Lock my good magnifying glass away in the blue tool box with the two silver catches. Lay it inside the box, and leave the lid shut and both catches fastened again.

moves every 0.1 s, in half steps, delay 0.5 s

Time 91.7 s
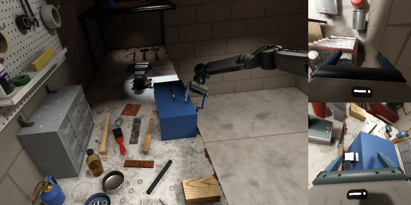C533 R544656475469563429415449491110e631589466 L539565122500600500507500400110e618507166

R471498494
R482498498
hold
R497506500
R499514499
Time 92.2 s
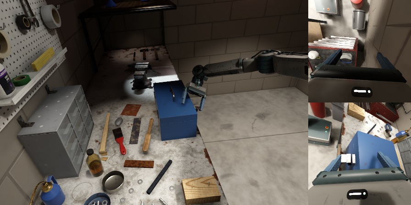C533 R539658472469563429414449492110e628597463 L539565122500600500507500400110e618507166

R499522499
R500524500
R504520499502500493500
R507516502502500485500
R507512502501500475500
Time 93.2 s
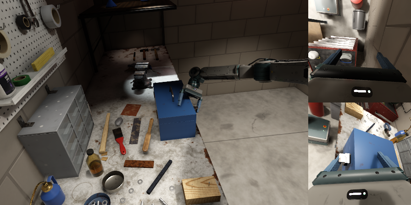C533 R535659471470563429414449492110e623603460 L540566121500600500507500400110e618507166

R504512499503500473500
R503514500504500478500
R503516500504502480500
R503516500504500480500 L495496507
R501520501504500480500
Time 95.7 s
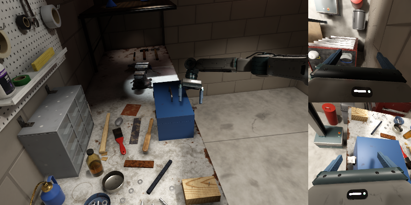C533 R539649472487571431404474491110e622596463 L538565123500600500507500400110e618507166

R487528498513508529500
R482522498511508525500
R480516499510508518500
R485508498
R492504500504502504500
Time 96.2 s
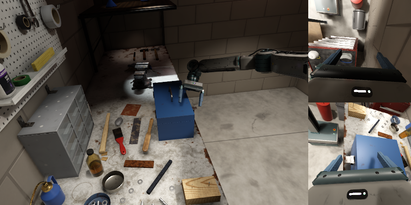C533 R537654471476572435407463494110e629589466 L539565122500600500507500400110e618507166

R497506500503500500500
R500514500502500496500
R501520499500500492500
R504524499500500492500
R504522499
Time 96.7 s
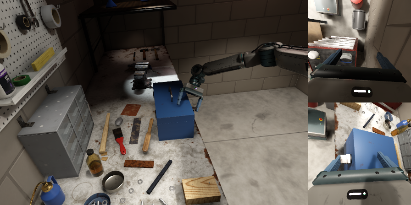C533 R534658471463572441413451495110e631586467 L539565122500600500507500400110e618507166

hold
hold
hold
R504524499499500490482
R504524499501500489500
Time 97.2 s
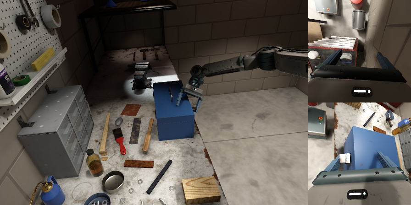C533 R533659471464573442413452495110e630591466 L539565122500600500507500400110e618507166

R504524499501500486500
R504524499
R504526499501500480500
R504524499501500477500
R504524499501500475500
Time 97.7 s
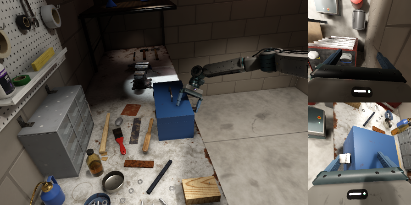C533 R533659471462572441414450495110e630592465 L540566121500600500507500400110e618507166

R504524499501500472500
R504522499502500469500
hold
R508522500
hold
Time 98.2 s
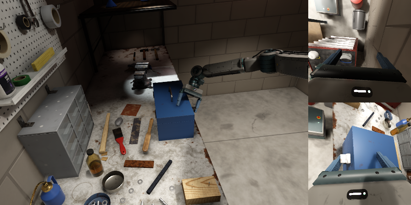C533 R533659471462572442414450495104e629594465 L540566121500600500507500400110e618507166

hold
hold
hold
hold
hold
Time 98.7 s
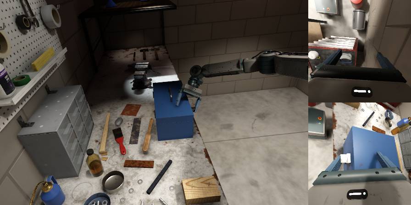C533 R532659471463572442413452495105e629595464 L540566121500600500507500400110e618507166

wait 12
R510518502503498473510
R511508501501498472500
R517494504500498467500
R524476508499498463500
R533454516495496456500
R541430525491494457500
R554410533488496460500
R560400537489496464500
R556408535492498470500
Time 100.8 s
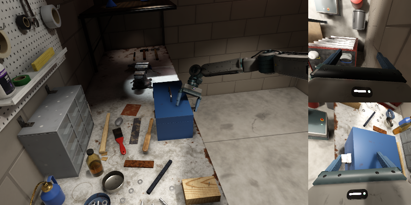C533 R533658471470575441409459495110e628594465 L539566122500600500507500400110e618507166

R547424531493498477500
R529454520495498486500
hold
hold
hold
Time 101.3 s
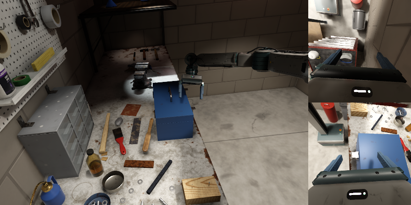C533 R542641478492576436401485494110e622589465 L539565122500600500507500400110e619507166

R504496496500500500500
hold
hold
hold
hold
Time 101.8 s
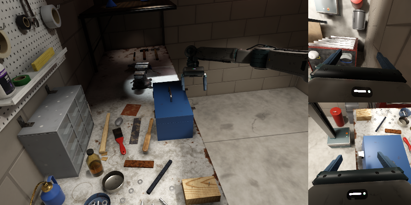C533 R545636481497575434401491494110e621588465 L538565122500600500507500400110e618507166

hold
R503498500
hold
hold
hold
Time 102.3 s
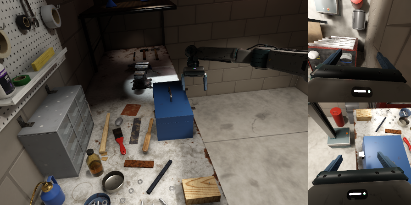C533 R545636481497575434401491494110e621588465 L539565122500600500507500400110e618507166

hold
hold
hold
hold
hold
hold
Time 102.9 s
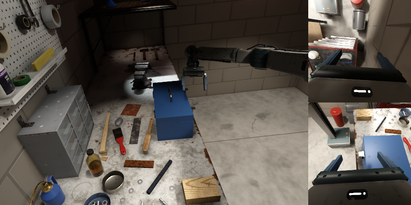C533 R545636481497575434401491494110e621588465 L539565122500600500507500400110e618507166

hold
hold
hold
hold
hold
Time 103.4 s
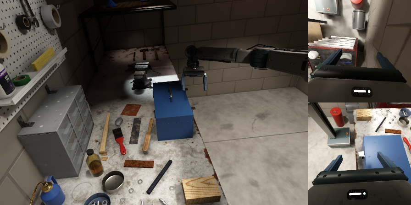C533 R545636481497575434401491494110e621588465 L539565122500600500507500400110e618507166

done
